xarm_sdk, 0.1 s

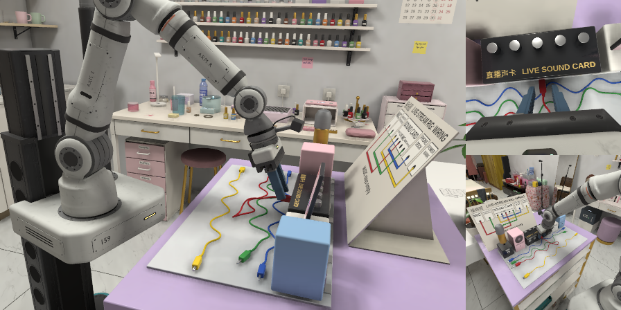R 552 178 65, 38 10 -92, 27 -96 0, 32. Camera 857 -530 412, -50 80 -32, 84 54 3
arm.set_servo_cartesian([552.5, 178.1, 64.7, 179.7, -23.0, 16.0])
arm.set_gripper_position(245)

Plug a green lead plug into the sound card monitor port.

arm.set_servo_cartesian([539.6, 154.4, 84.5, 179.7, -23.0, 11.5])
